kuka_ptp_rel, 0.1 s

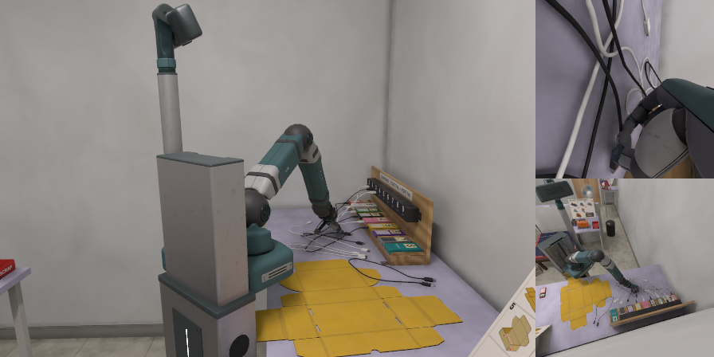R joints -14 54 97 -25 -58, 720 147 12, 58 -38 -72, 54 84 0, 0, tips 18 44 107, 19 54 108, 6 45 63. Torso joints 590. Base. Camera -574 -739 580, 68 71 -20, 72 -70 -3

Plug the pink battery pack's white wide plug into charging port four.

PTP_REL {A1 -0.10, A2 0.15, A3 0.17, A4 -0.33, A5 0.06}
